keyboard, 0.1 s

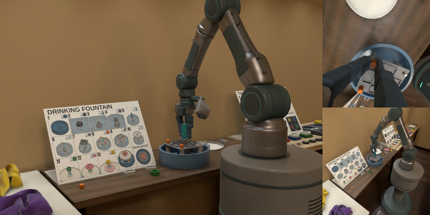R 116 368 1602, 1 100 -4, 64 -4 -76, 14. Base. Camera 470, 0 14 99, 100 1 0

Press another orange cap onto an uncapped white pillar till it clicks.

> f2 x14
